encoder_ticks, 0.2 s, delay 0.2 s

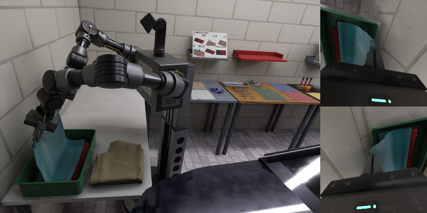R joints 120 0 -126 95 -61 4 109, 608 -87 1100, 40 -13 -91, -87 27 -42, 4. L joints 114 22 -126 83 -48 8 47, 697 197 1100, 40 -13 -91, 87 -27 42, 4. Torso joints 812. Base. Camera 540 983 1626, -42 -78 -46, -90 44 7
3413,2054,612,3125,1354,2091,3285,4,3346,2295,615,2991,1504,2138,2585,4,812,0,0,2048

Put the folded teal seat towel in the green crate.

3321,2066,609,3028,1354,2027,3201,1,3259,2246,622,2863,1539,2126,2532,0,812,0,0,2048
